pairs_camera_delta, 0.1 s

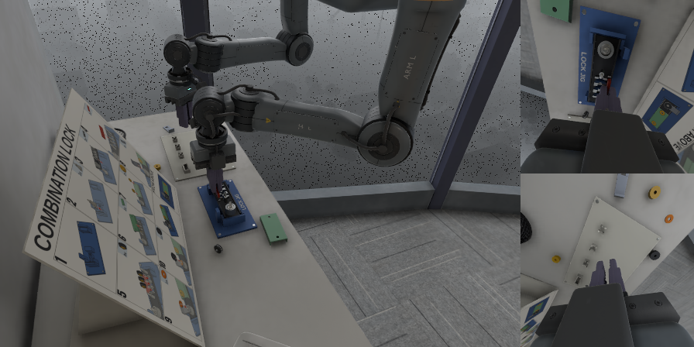R -220 -154 1046, -2 80 60, 50 -51 70, 11. L -109 28 860, -2 80 60, -93 21 -31, 4. Base. Camera 595, 2 -80 -60

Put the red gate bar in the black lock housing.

L: position x=+0 y=+2 z=+2 grip=-4 | base forward=+0 left=+0 turn_left=+0.0
